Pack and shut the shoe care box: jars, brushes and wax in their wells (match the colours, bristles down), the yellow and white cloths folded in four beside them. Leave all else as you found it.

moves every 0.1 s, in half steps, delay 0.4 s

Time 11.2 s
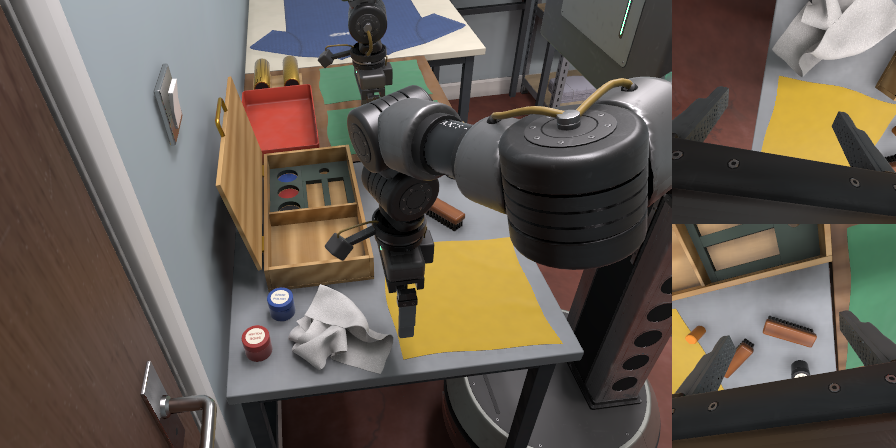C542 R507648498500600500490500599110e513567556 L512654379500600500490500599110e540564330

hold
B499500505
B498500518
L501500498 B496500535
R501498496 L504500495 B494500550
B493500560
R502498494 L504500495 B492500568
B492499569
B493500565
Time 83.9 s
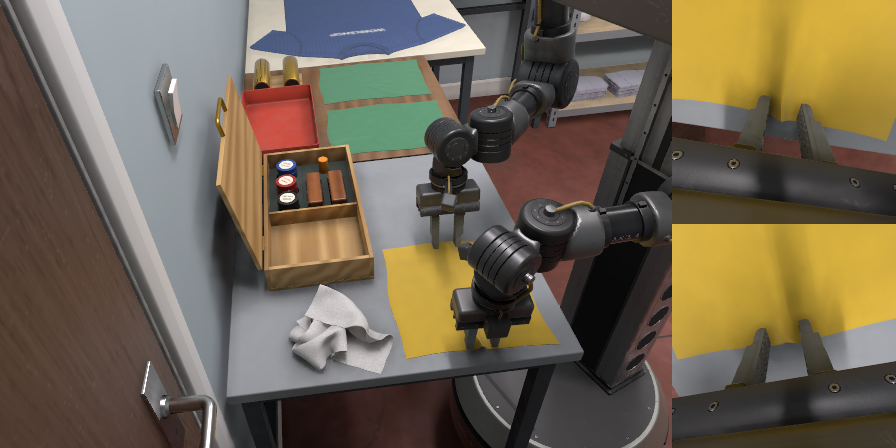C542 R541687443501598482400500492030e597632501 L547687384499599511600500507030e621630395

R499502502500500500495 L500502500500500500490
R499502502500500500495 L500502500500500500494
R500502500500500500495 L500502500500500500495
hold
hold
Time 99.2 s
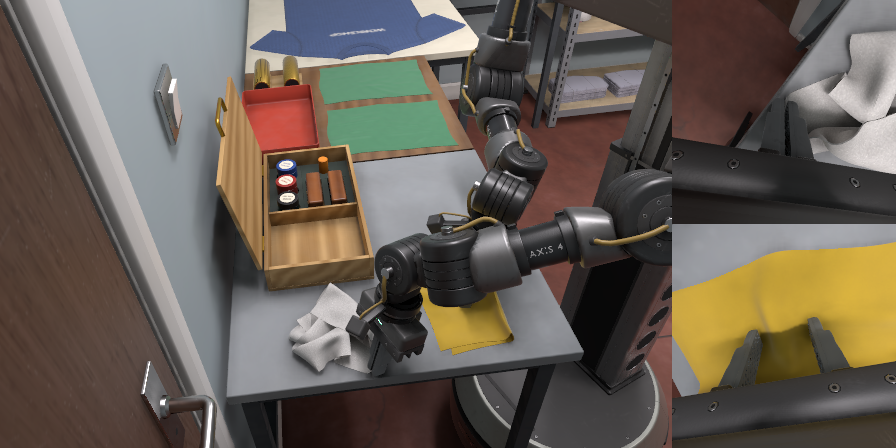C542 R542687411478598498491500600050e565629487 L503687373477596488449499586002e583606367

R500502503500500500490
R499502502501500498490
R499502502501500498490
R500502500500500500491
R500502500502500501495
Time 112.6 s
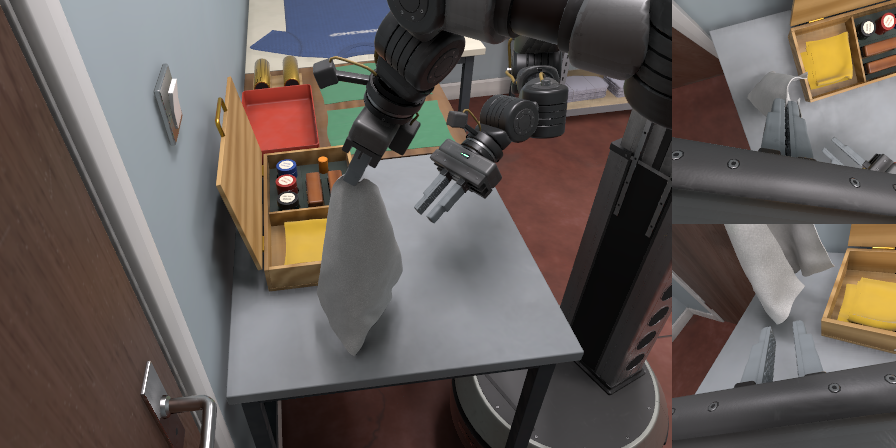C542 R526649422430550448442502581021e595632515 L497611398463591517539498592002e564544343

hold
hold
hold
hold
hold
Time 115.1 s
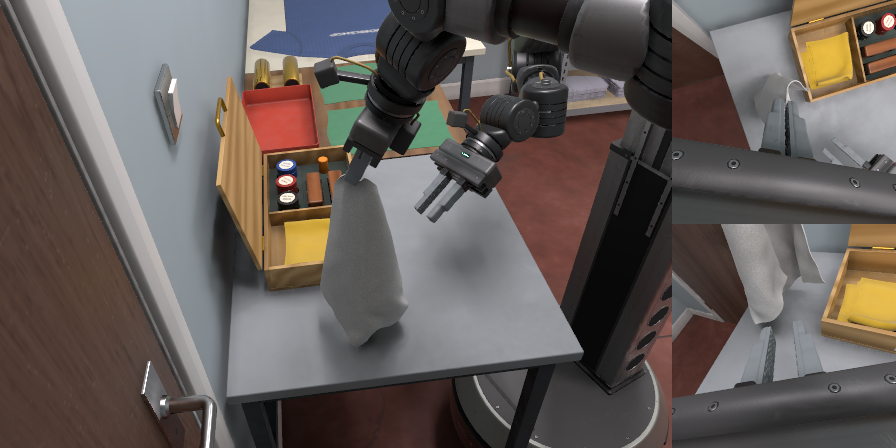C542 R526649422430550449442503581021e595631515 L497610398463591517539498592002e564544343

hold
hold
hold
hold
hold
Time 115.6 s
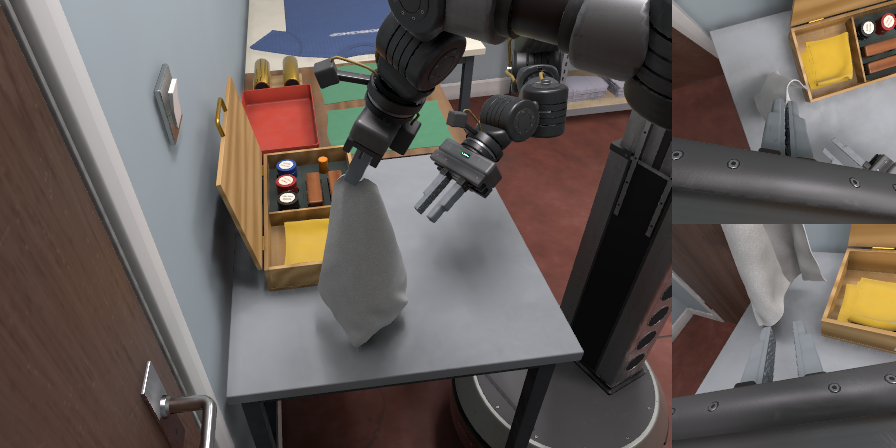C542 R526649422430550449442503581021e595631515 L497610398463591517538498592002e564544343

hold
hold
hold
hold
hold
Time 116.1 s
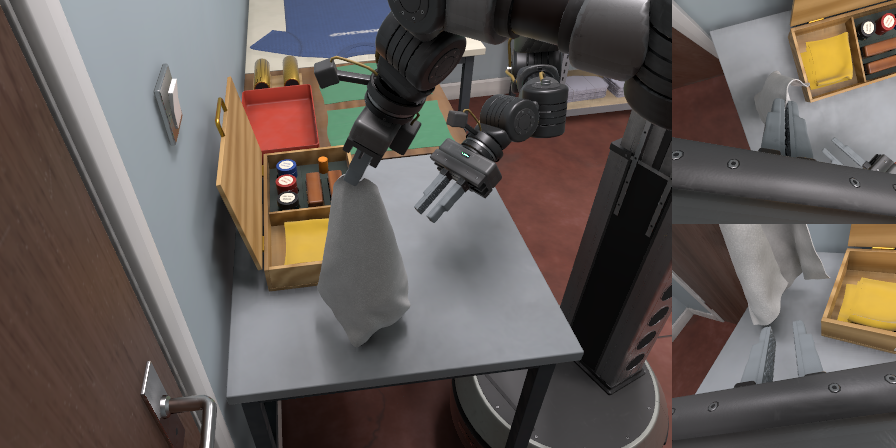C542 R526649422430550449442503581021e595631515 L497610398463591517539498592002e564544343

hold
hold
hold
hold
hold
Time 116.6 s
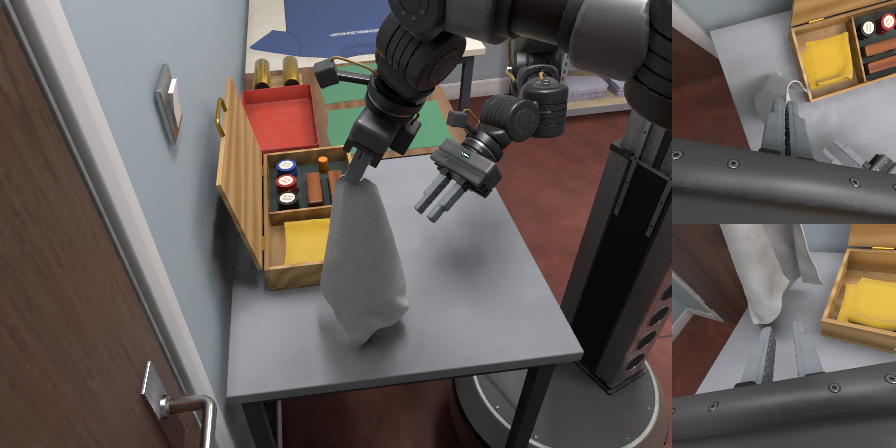C542 R526649422430550449442503581021e595631515 L497610398463591517539498592002e564544343

hold
hold
hold
hold
hold
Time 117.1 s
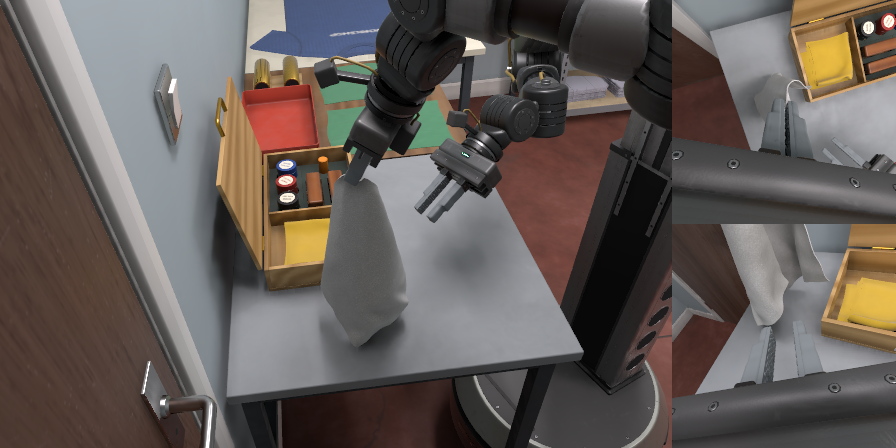C542 R526649422430550449442503581021e595631515 L497610398463591517539498592002e564544343

hold
hold
hold
hold
R481504505499492502525
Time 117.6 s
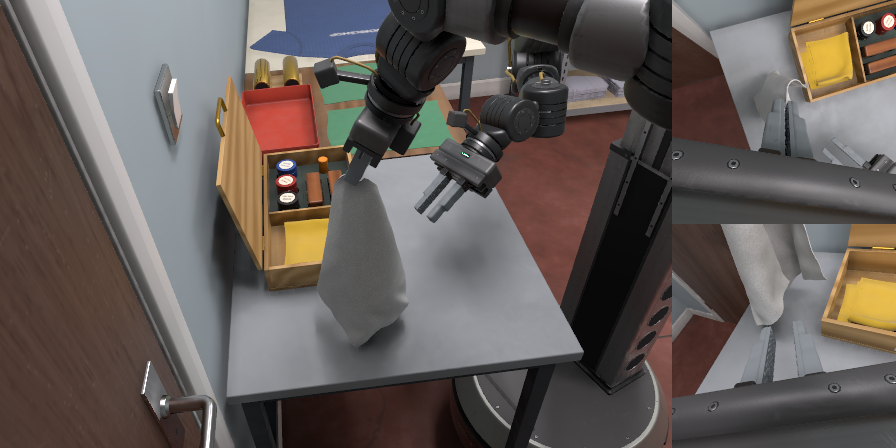C542 R526649422430550449442503581021e595631515 L497610398463591517539498592002e564544343

R463508511496482505500
R442512517495476506500
R434516521494470508500
R430516523494468508500
R430516523494466508500
R434514521493468505500
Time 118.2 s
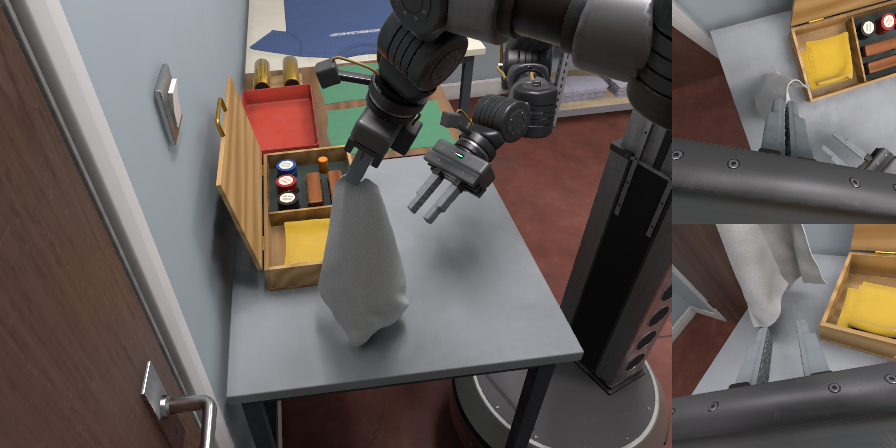C542 R523649422432548444437502578034e588631521 L498610398463591517538498592002e564544342

R440514520493470505500
R451512517496474505500
R466508514497482503500
R484502507499490502500
R495500503
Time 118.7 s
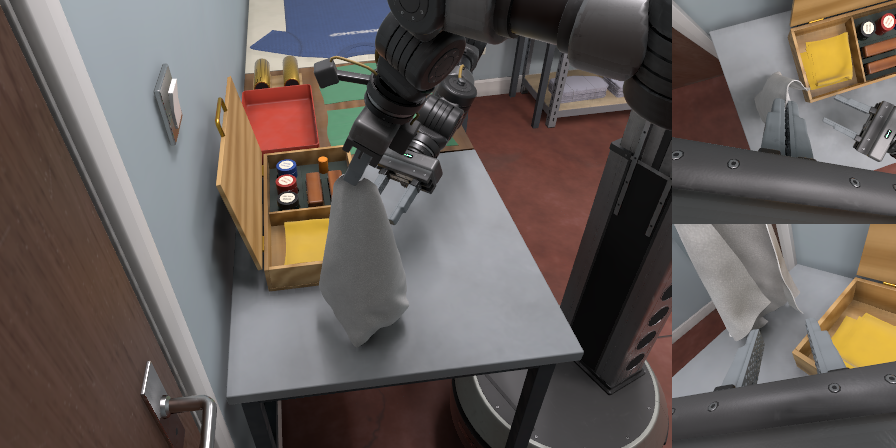C542 R505653428447541426419501559046e559622541 L497610398463591517539498592002e564544342

hold
hold
hold
hold
hold
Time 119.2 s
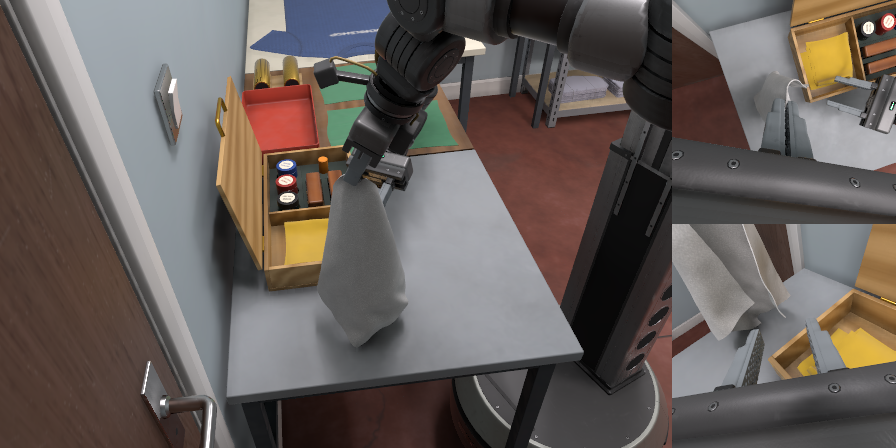C542 R498655431456538418412500547046e549616546 L497610398463591517539498592002e564544342

hold
hold
hold
hold
hold
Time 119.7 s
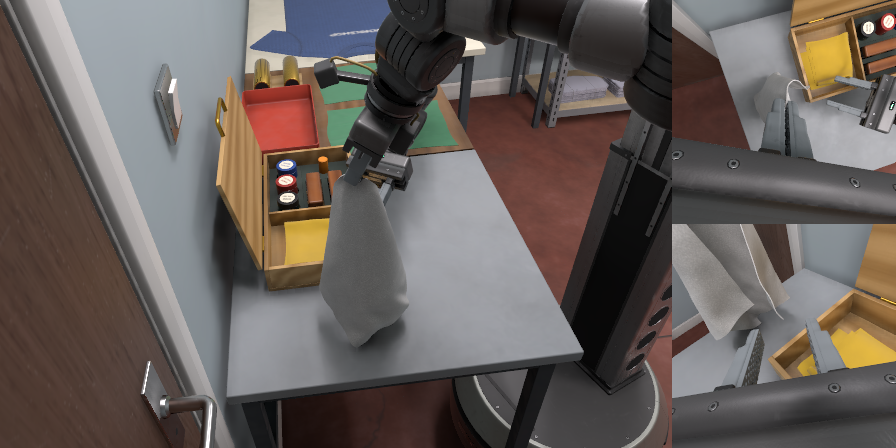C542 R498655430456538418412500547046e548616546 L497610398463591517539498592002e564544342

hold
R497506482491500505500
R492512465481500510500
R488516457481500510500
R486512460487500507500
R486510466e492516465
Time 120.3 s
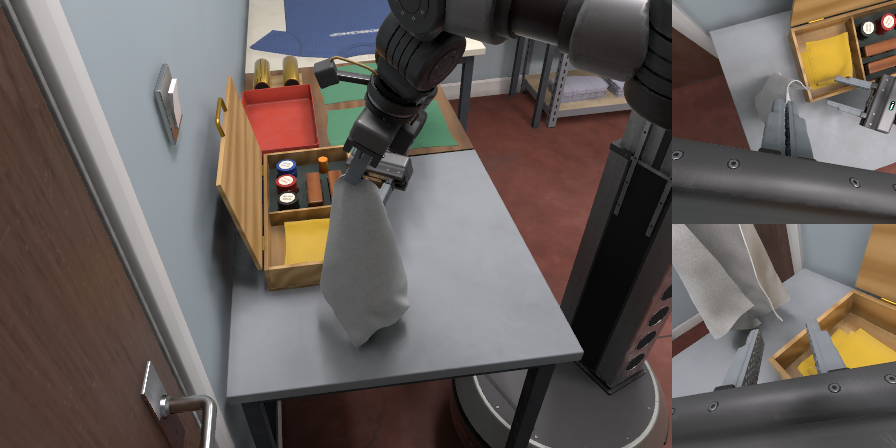C542 R498655430456538418412500547046e548616546 L497610398463591517539498592002e564544342

R487510471e488512470
R485508475e487508471
R486506476e490504471
R493504484500500500500
R498502493
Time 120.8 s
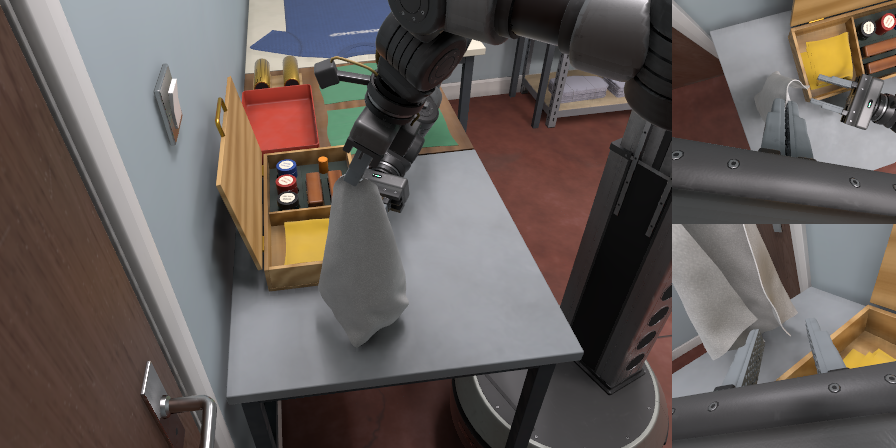C542 R495658421454524414412500547046e550621536 L497610398463591517539498592002e564544342

hold
hold
hold
hold
R500500500500500500460
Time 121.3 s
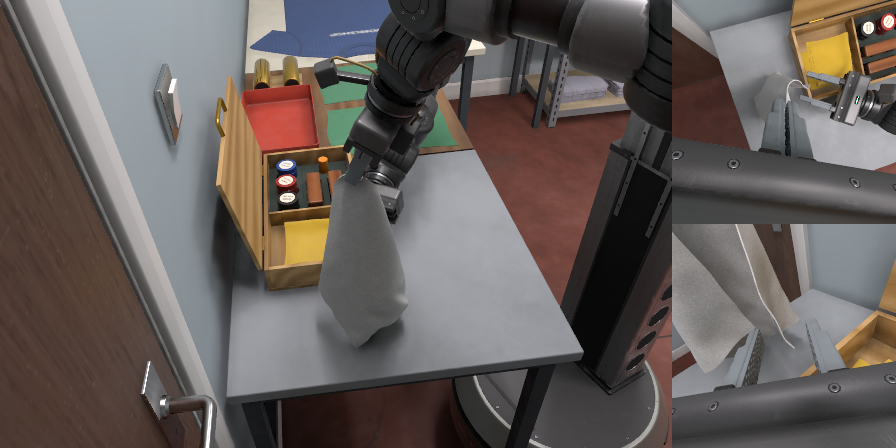C542 R492660416454524414412500547046e548623531 L497610398463591517539498592002e564544342

R500500500500500500460
R500500500500500500460
R500500500500500500466
hold
hold
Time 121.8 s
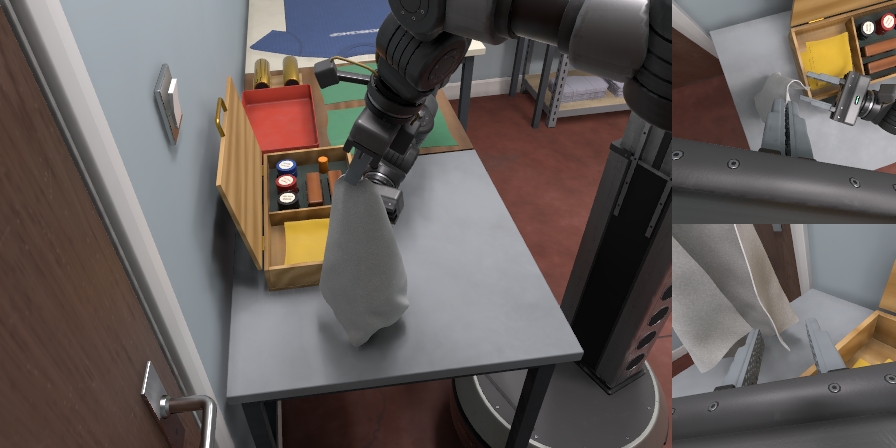C542 R492660416454524414412500547042e548623531 L497610398463591517539498592002e564544342

hold
hold
hold
hold
hold
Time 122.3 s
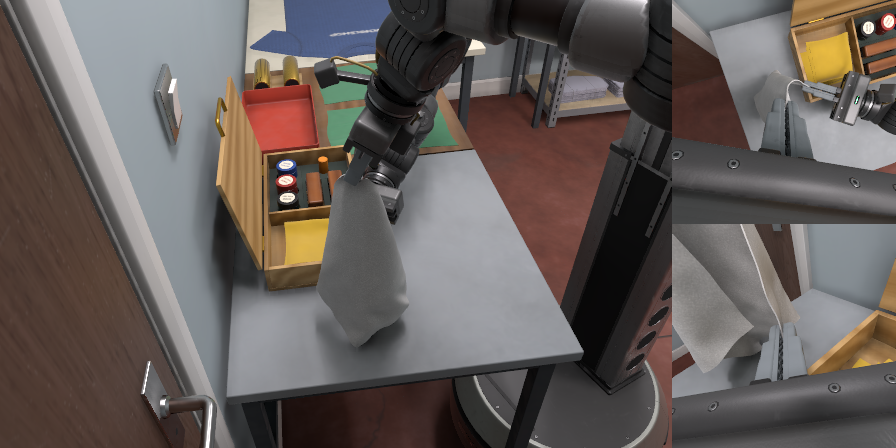C542 R492660416454524414412500547002e548623530 L497610398463591517539498592002e564544342

hold
R512476507506498502500 L501498496496502502500
R526452513513496503500 L503498493496504502500
R535436518524496502500 L503498490496508499500
R536430519532496502500 L504498488498508496500
R539420522536496501500 L504498485499508494500
R542418524535494495500 L504498483499510492500
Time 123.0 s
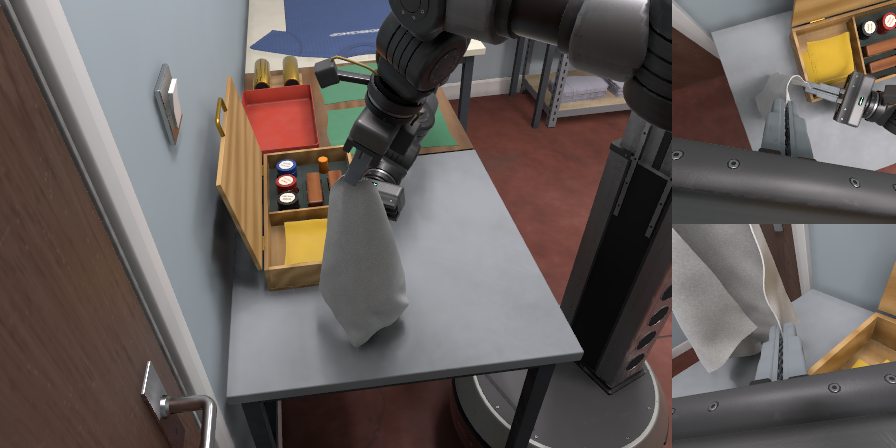C542 R493657417455526415412498547002e548622532 L497610398462591516539500592002e564544342

R536428522526494493500 L506498477499516489500
R525446517515496491500 L510498472499520486500e503476497
R517462514510494490500 L513500464500526484500e502462494
R511470514512490489500e460474501 L519502461500532484500e503462497
R508474519514486489500e412424501 L526508465500538487500e505474494
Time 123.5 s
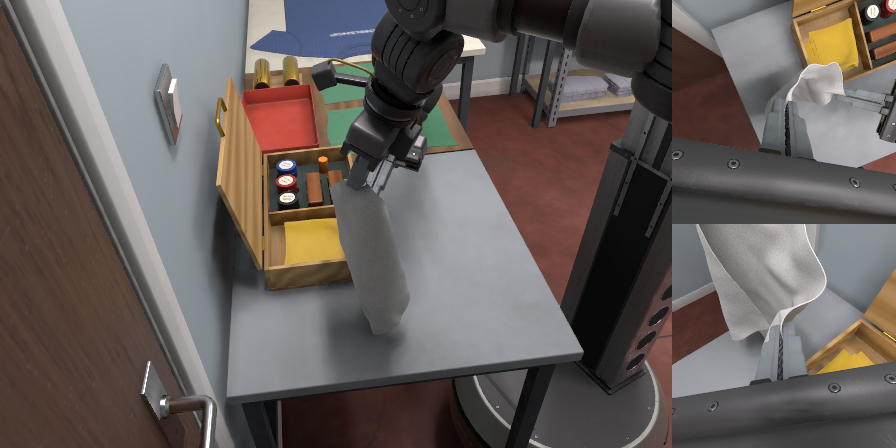C542 R504638423458549423410487541002e541615541 L498610394468593518547499588002e565543341

R505476522517480485500e393398495 L534514474500538490500e509478489
R496480530523476485500 L537522483500534497500e514490483
R496484530527474483500 L541528494500532500500e515504476
R494486529527476486500 L546532504501532506500e521518471
R495488525526478487500 L549534506499532507500e521522471
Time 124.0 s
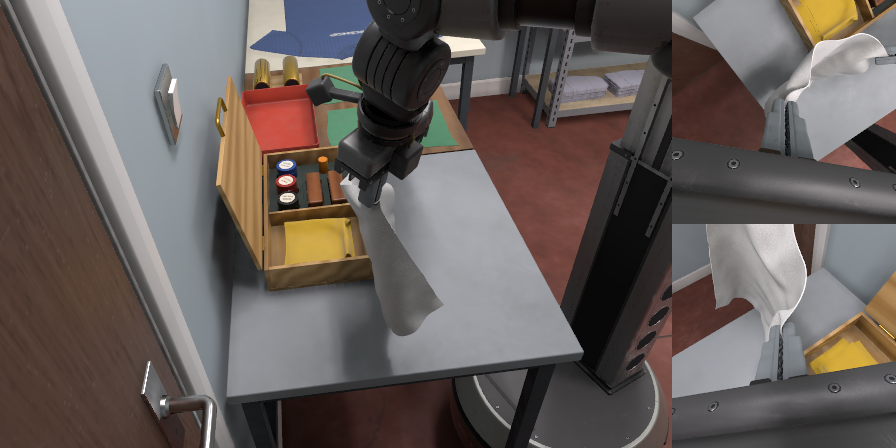C542 R508628427468560426406491533002e527605542 L503611386486596524568492573002e565536340

R497490526526476487500 L541532507501526506500e515520476
R499492527527476486500e459438472 L533528506500518503500e513514484
R506504531527476483500e463440475 L535532508499512502500
R517518529522478482500e474452484 L542542508499510502500
R538536526514486483500e491480498 L554550510500510500500
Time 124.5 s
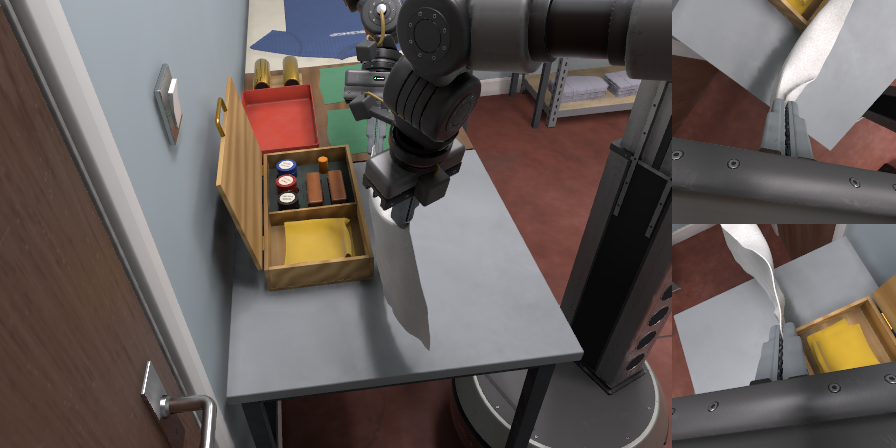C542 R507624434490577436401497512002e508584539 L514619385490596527586495551002e570537334

R558544521506494487500e507506511 L564548510501510498500
R573542521503498490500 L575542515500514497500
R580534522502498494500 L581534517500518500500e527536476
R580532522 L579532517502520501500
R579542520503500503500 L577542516502516501500
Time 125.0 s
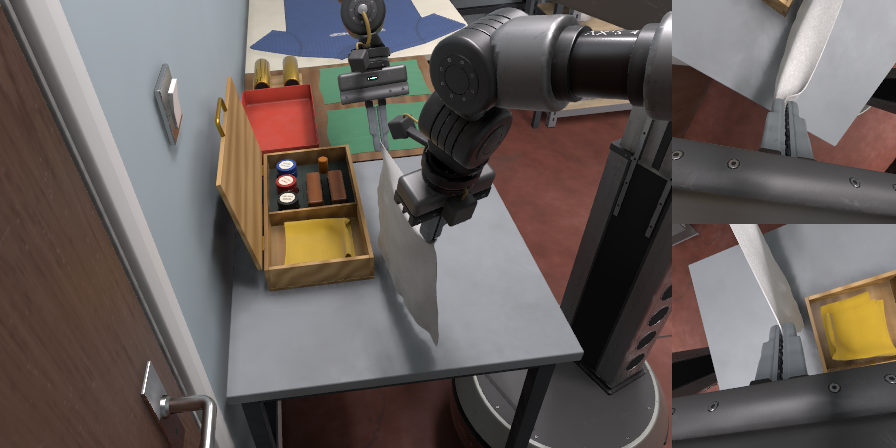C542 R512629441511586451401510495002e501572535 L525629387492596528591496541002e573543330

R571554517504502508500 L573554515500510500500
R567562516503502513500 L567564513
R564568516503502513500 L562568512499502502500
R563570518501500511500e558574511 L564572513
R560570515500502510500e569574525 L562570512497500503500
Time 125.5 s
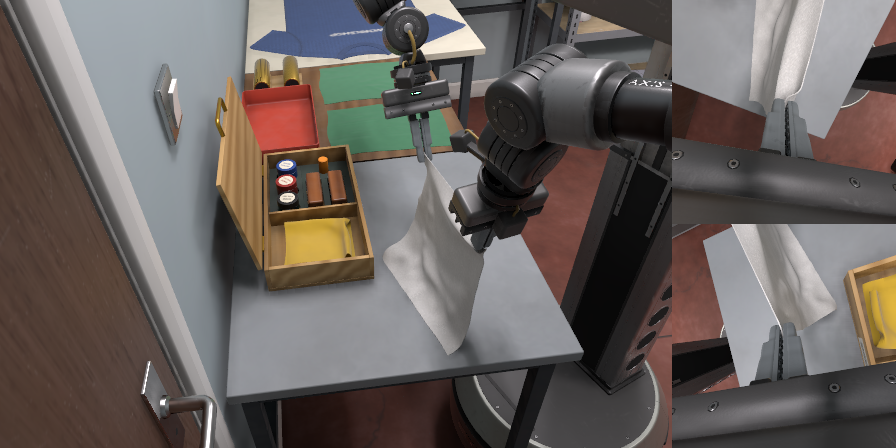C542 R531639446513587453401512494002e505580537 L544639392495595530596496528002e580552324

R560570515498502509500e578568537 L560570512499500504500
R555568514 L555568511502500504500
R550566515496500502500 L549568509
R544564512494500501500 L543566507504500501500
R538562513494500501500 L539562509504500501500e540546499
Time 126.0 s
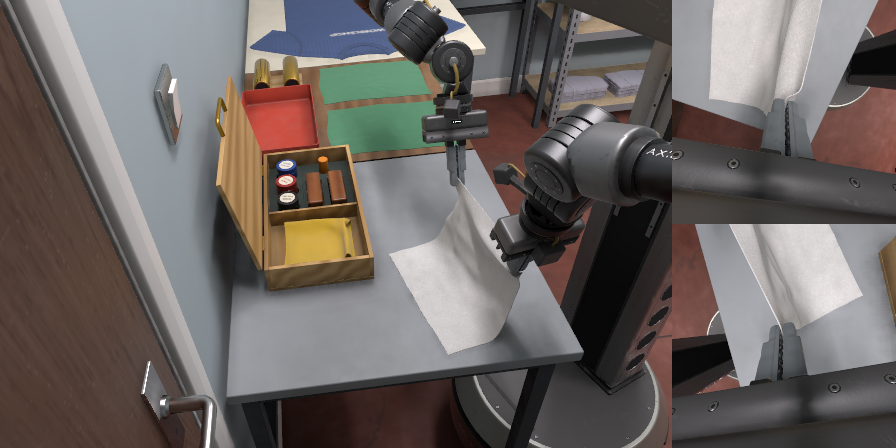C542 R547657449504589454400503496002e517596539 L560656396494595529596498527002e586567323

R534558512494500501500 L536560506503500503500e538542500
R531558510 L533558506503500503500e537540502
R529554508497502500500 L530554504503500503500e536538501
R525546507497502500500 L526546503e529532503
R515528507 L516530500502500501500e519520502
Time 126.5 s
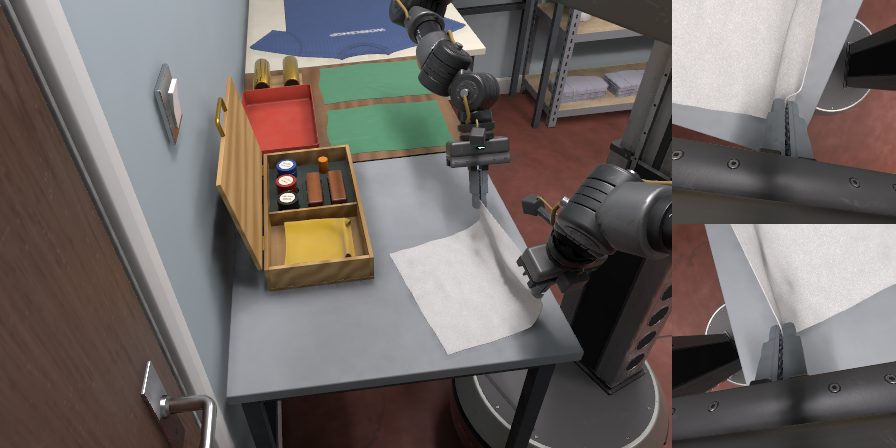C542 R559673452504587451400502495002e536608549 L572673399493594533596498526002e597581323

hold
hold
R499502502500500500500
hold
R499500502
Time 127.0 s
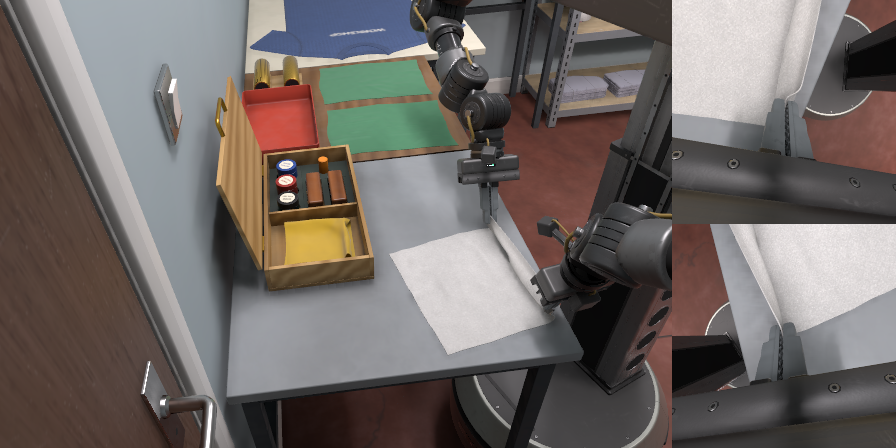C542 R565684454504586449400502495002e548612554 L578683400491593535596499526002e604590323

hold
R499500502500500500538 L500500497498498499538
hold
L498500499
hold
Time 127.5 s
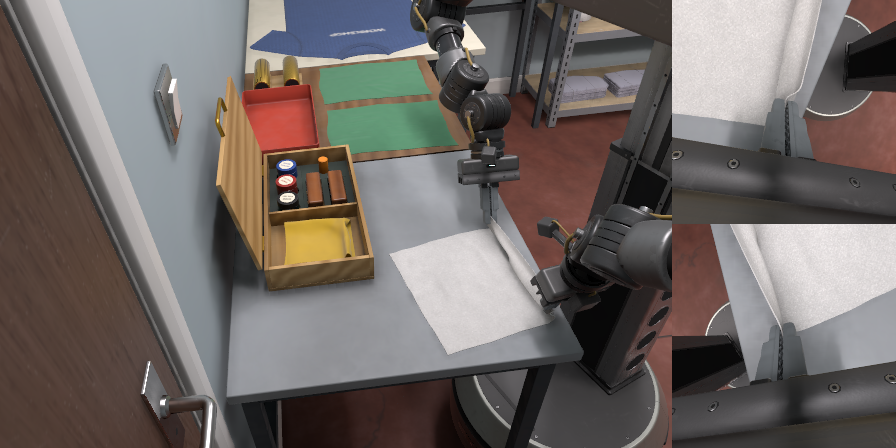C542 R565684454504586449400502495002e548612554 L578684400491593535596499526002e605590323

hold
hold
R500492500495500503500 L502490501
R503480500487500507500 L504470501
R501466498487498503500 L494458495496500499500
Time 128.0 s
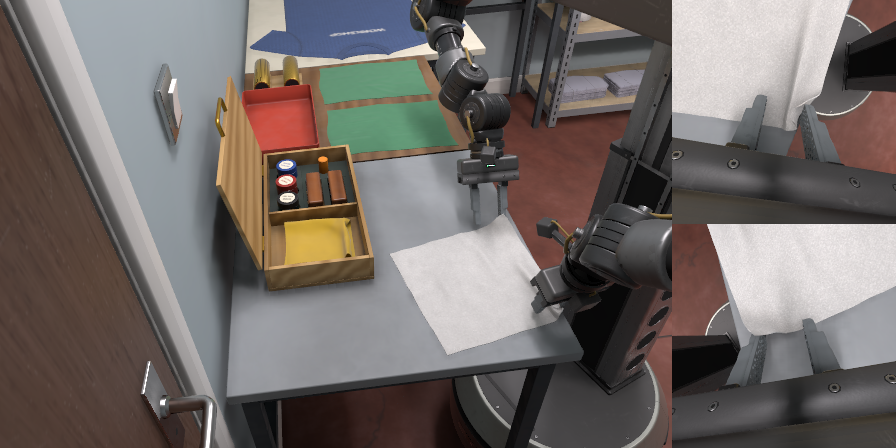C542 R565684454504586449400502495040e548612554 L578684400492593535596499527040e604590323

R491458495499494492500 L471462482488498498500
R469464490511488483500 L447478467483498496500
R449486487522482482500 L429494458478496495500
R440500485530480488500 L430504459481496495500e438472529
R439504486532480498500 L446506469485498496500
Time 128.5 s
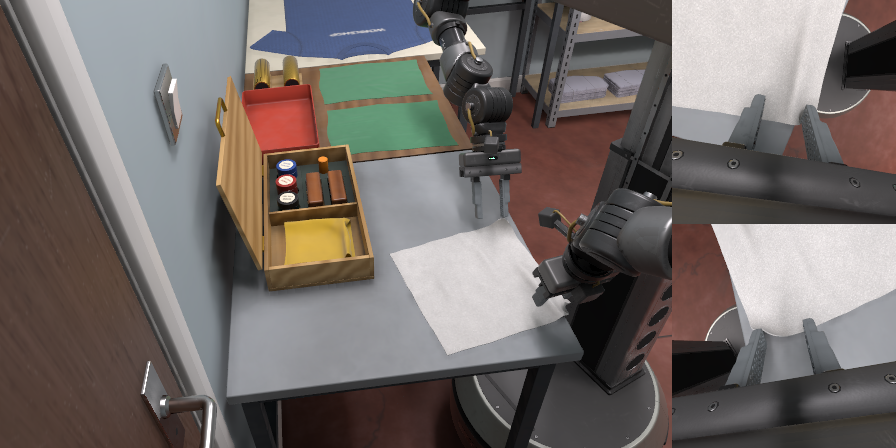C542 R565679454503582444400500494040e550611557 L577678399492594533596499527040e603587322

R445504489533480506500 L468502479490498497500
R450504488533480514500
R453502488529482518500e446478392
R459502490524486522500e453474405
R469502493516490521500e466476431 L500502500
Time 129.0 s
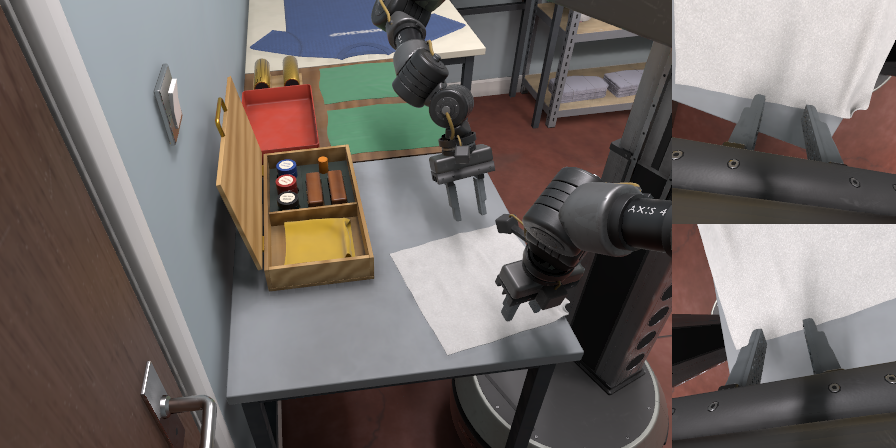C542 R552676450518591463403511481040e527606539 L562677390495598518595500530040e589580327

hold
hold
hold
hold
R503516493 L497518503
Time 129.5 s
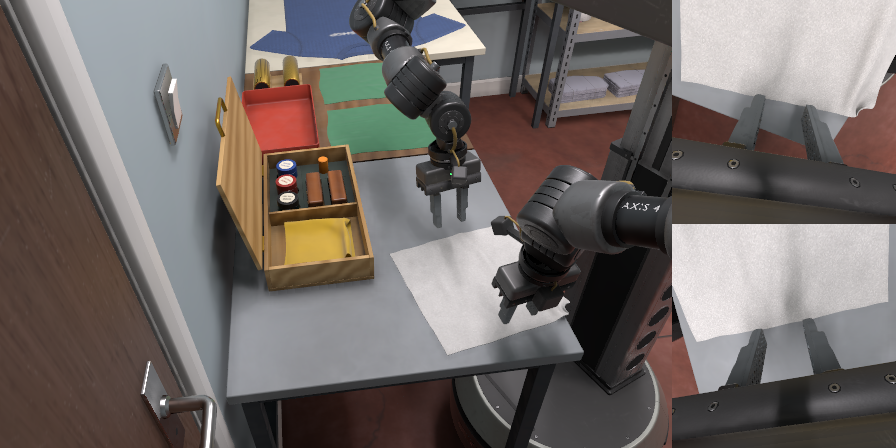C542 R543677448506598483405501470040e515602517 L561677390495598517595500530040e588579328

R507534488 L496534505
R510542488 L497542507
R508538491 L497536507
R505532494 L499532507
R503526497 L501526506
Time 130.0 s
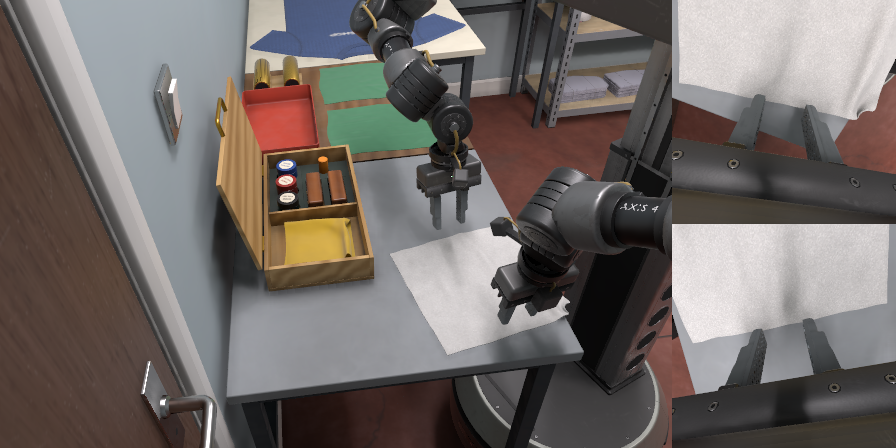C542 R543679447505598483405500470040e515602515 L561679390495598517595500530040e588580329

R500514497 L499514502
hold
hold
hold
hold
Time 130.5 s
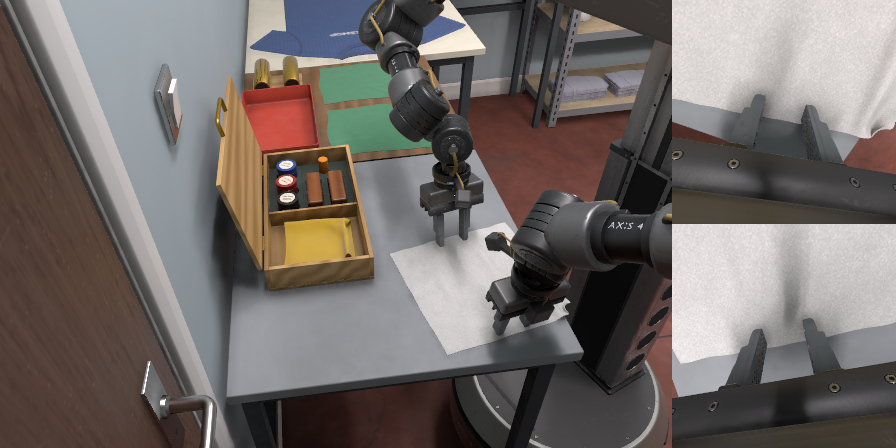C542 R545687445506598484405500470040e519606514 L561687392495598517595500530040e589586333

R500502500500500500490 L500502500500500500490
R500502500500500500490 L500502500500500500490
R500502500500500500490 L500502500500500500490
R500502500500500500490 L500502500500500500490
R500502500500500500490 L500502500500500500490
R500502500500500500490 L500502500500500500490
R500502500500500500490 L500502500500500500490
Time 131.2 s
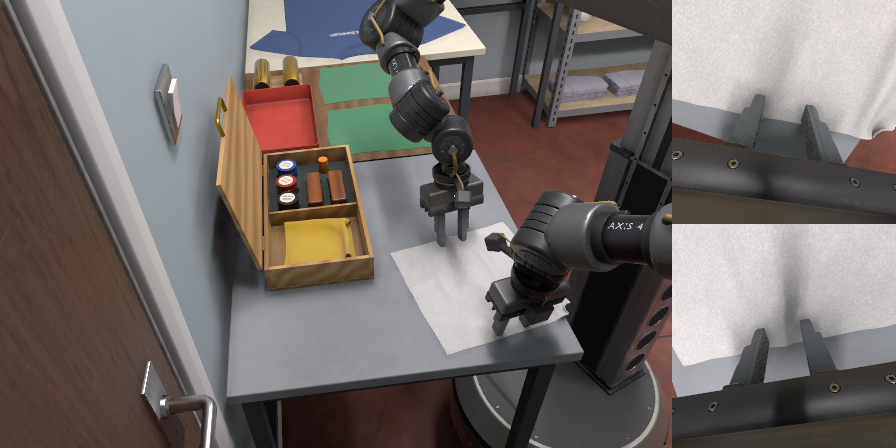C542 R545687445506598484405500470030e519606514 L561687392495598517595500530035e589586333

R500502500500500500493 L500502500500500500490
R502502501500500500495 L500502500500500500491
R502502501500500500495 L500502500500500500495
hold
hold
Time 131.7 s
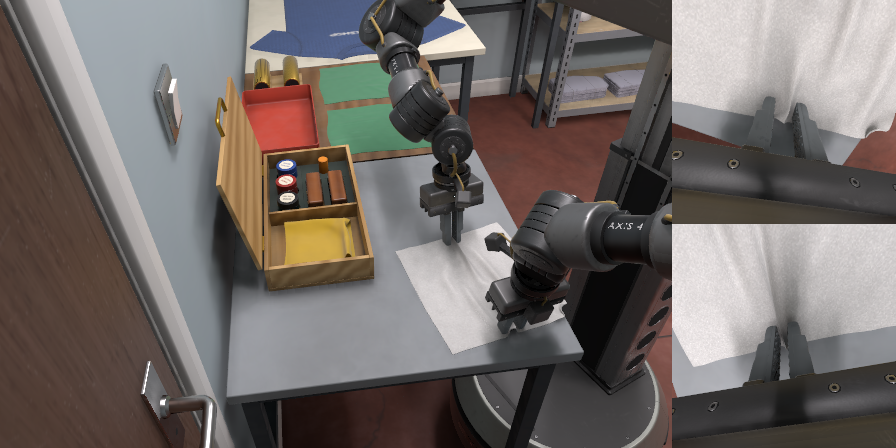C542 R545687445505598484405500470010e519606514 L561687392495598517595500530018e589586333

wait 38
R496490499 L497490497
R487468497498500499500 L490468497498500499500
R477444494496500499500 L478444492
R466430491493500499500 L466430491498500499500
R456430488490500502500 L454430486498500499500e465442495
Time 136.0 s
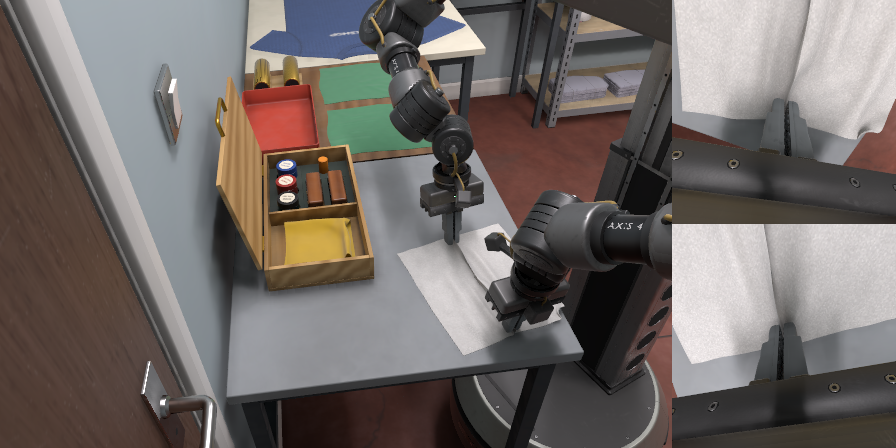C542 R545687445505598483405500470003e519606514 L561687392495598516595500530003e588586333

R441434483491500505500 L441432483498500499500
R431440480492500504500e462452505 L431438480
R422444475493500502500e453436501 L424444477501500498500
R419446476494500501500e455434495 L419448476
R419448476 L419448476504500498500
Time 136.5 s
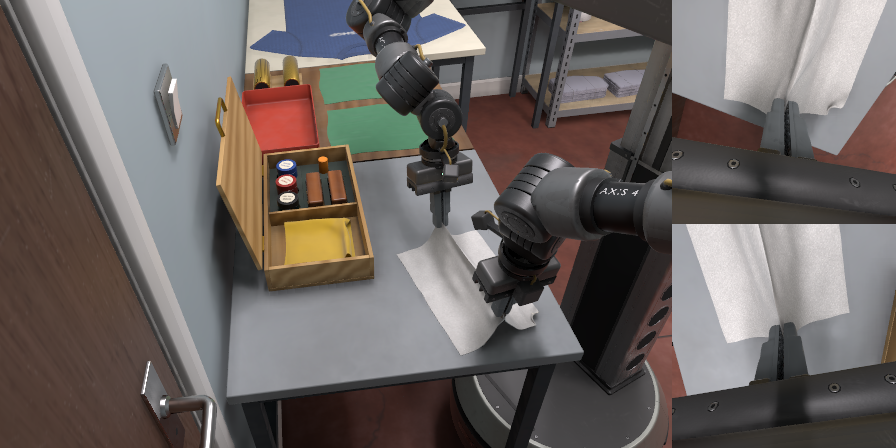C542 R537672443504597478405498470003e513600515 L552672389495599515595500530003e584577331

R440466482 L441466483506500499500
R478498492 L478498492506500499500
R519526505 L519528505504500501500
R547536512 L544536512504500501500
R559536517502500501500 L559536517504500501500
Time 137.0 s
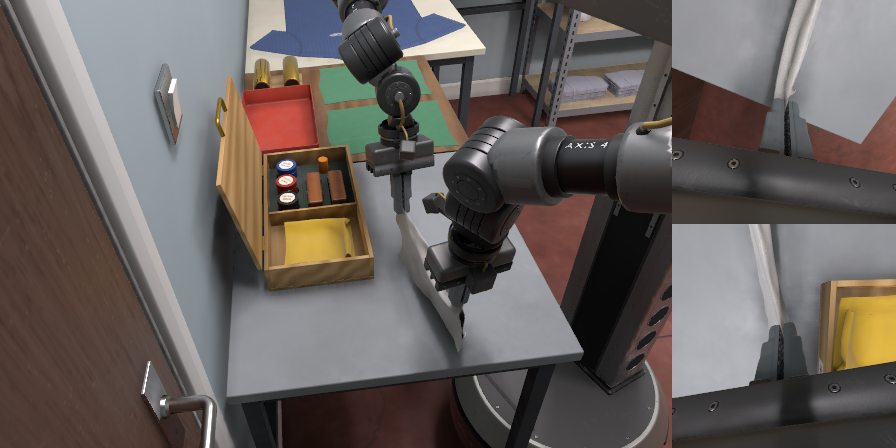C542 R517658437503596473405495470003e503586515 L533658383496598517595498530003e575564333

R563532520 L563530518504500501500
R563532520 L565532519506500499500
R557534518501500498500 L557534518506500499500
R551540516 L553542514504500498500
R546544514503500500500 L546544514504500498500
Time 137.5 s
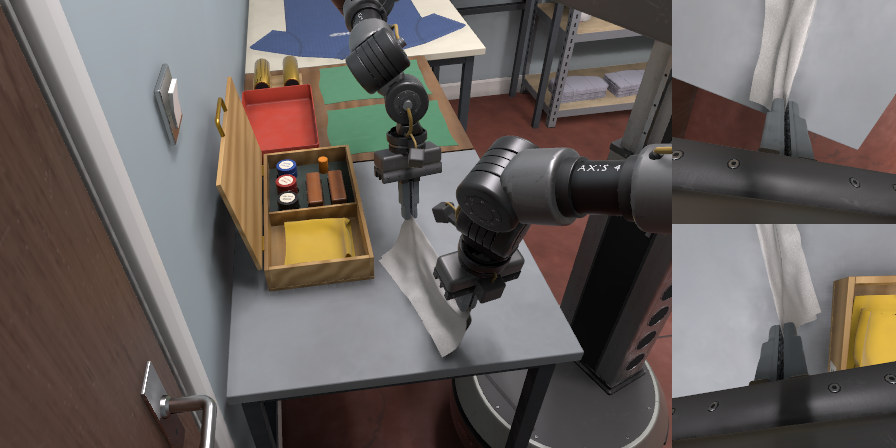C542 R524665439503597474405495470003e505589515 L540665386496598521595497530003e579569331

R541546513503500500500 L541546513506500499500e523530498
R540548512503500500500 L540548512
R537546512 L538546510503500500500
R535542511501500498500 L534542509503500500500
R525530507 L523530506
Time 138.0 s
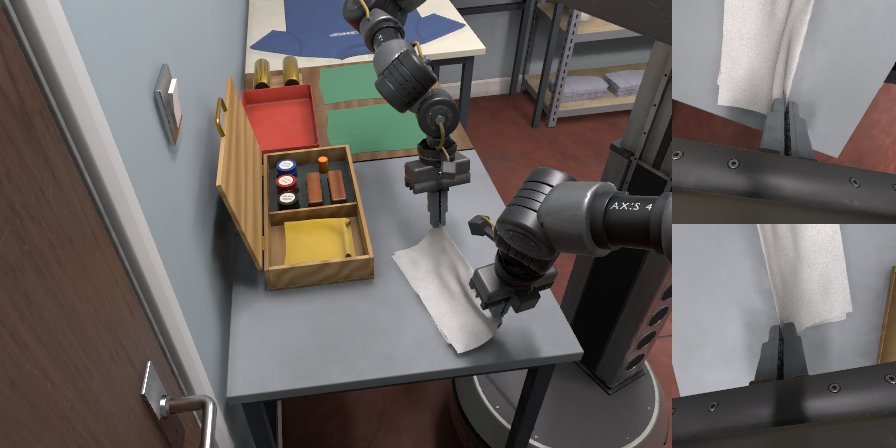C542 R538675443504597476405496470003e511597517 L554675390497597525595495530003e587578328

hold
hold
L500500500
hold
R500500500500500500540 L502500501500500500517
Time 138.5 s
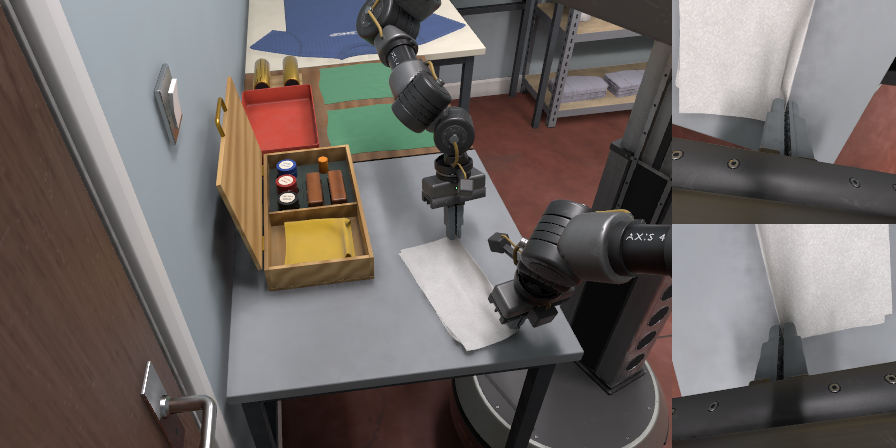C542 R546685446504597477405497470003e518605519 L562685392497596528595494530003e592585328

R500500500500500500540
R500500500500500500540 L500500500
R500500500500500500540
R500500500500500500538
hold
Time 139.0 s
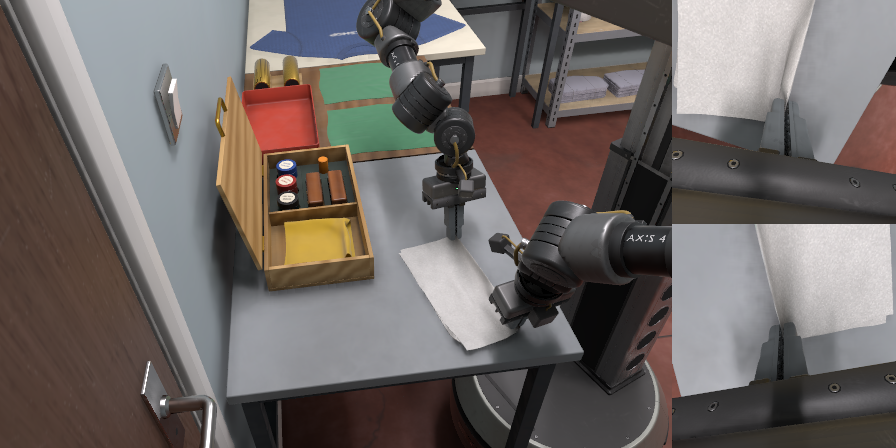C542 R546685446504597477405497470003e518605519 L562685392497596528595494530008e593585328

hold
hold
R503496500 L502498501
R515482504500500503500 L513484503
R525462507501500506500 L523466506
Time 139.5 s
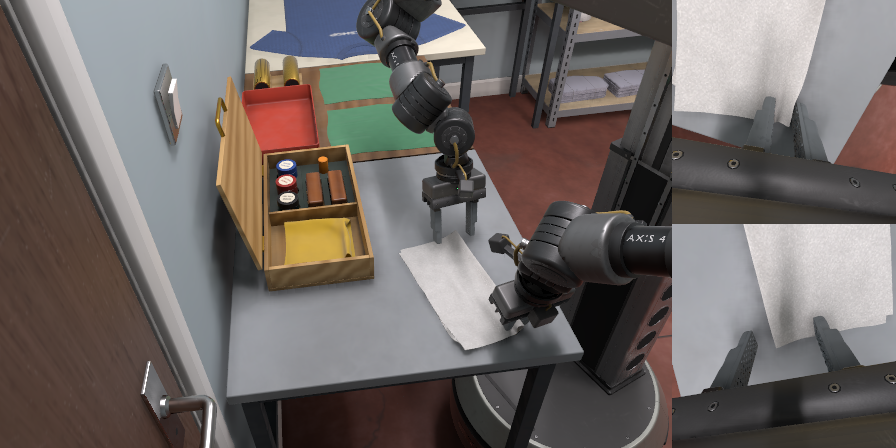C542 R546685446504597477405497470061e518605519 L562685392497596528595494530020e593586328

R523442503492504509500 L522438502
R512436494483510512500 L513422493
R503452487478518511500 L498422465499500502500
R498474480479528506500 L488436439497500503500e518440455
R496490476480534502500 L484448418497500503500e529438451
